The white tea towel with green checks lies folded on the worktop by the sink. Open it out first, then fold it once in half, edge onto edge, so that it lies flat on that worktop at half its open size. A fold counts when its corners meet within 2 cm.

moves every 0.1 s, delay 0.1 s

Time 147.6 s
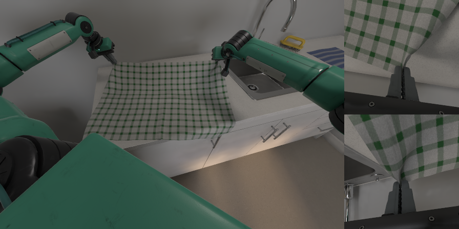C551 R560590418500563577400500500003e601554292 L424597418520591535402520504003e364556320

R500529531506500500500 L500531532500498509500e526485531
R500528530507501500500 L500529531500498509500e528490532
R501523525506501500500 L501523525500498508500e527495529
R500516518504500500500 L501517518500499506500e522496522
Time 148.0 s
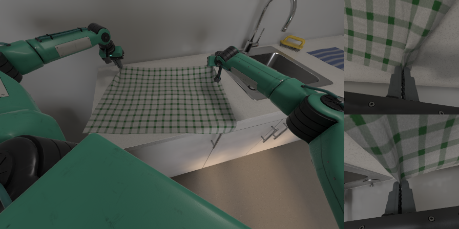C551 R560604433500556583400500500003e585565297 L423611433506594534400506501003e374551333

R501508507 L501507509
R501500499501501500500
hold
R500498496 L500498498
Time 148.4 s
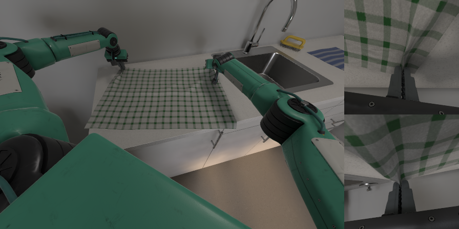C551 R560609438500553585400501500003e574569299 L424617438501594534400501500003e379551338

hold
hold
L501498498
hold
